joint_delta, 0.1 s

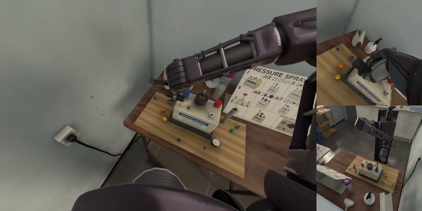R joints 122 21 -119 125 71 -75 120, 450 -27 249, 0 1 -100, 97 -24 0, 19, tips 13 22 105, 20 54 105, 5 53 106, -8 36 47, -18 35 43. Torso joints 640. Base. Camera 124 8 602, 59 8 -80, 12 -99 0

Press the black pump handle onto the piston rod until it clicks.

R554537468511542500502485t502518494i499490497m499489496r500500500l500500500
